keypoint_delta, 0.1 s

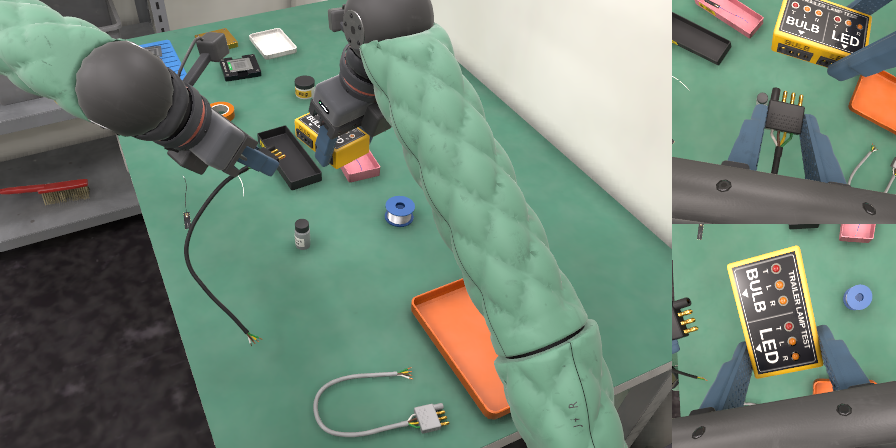R 10 475 630, -20 94 28, 79 -2 61, 57. L -97 473 601, 50 75 44, 67 0 -75, 31. Camera 1530, 0 70 72, 100 0 0

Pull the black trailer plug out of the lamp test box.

R508523496509500510497500492 L505524506474500530512500483
